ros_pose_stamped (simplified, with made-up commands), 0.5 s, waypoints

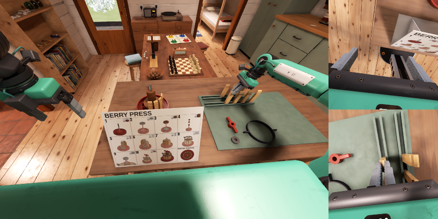R 615 -490 133, 1 34 -94, 100 0 1, 7. L 349 297 337, 0 0 -100, 1 -100 0, 110. Base. Camera 129 -6 616, 61 -5 -79, -8 -100 0
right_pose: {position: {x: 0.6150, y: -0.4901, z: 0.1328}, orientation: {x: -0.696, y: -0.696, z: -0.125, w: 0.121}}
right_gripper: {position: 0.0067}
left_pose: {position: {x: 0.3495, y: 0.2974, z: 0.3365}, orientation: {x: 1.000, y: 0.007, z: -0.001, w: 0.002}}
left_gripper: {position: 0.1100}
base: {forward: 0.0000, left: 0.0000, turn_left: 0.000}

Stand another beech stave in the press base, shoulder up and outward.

right_pose: {position: {x: 0.6105, y: -0.4743, z: 0.2164}, orientation: {x: -0.697, y: -0.696, z: -0.125, w: 0.123}}
right_gripper: {position: 0.0003}
left_pose: {position: {x: 0.3494, y: 0.2977, z: 0.3365}, orientation: {x: 1.000, y: 0.000, z: -0.001, w: -0.001}}
base: {forward: 0.0001, left: 0.0003, turn_left: 0.000}
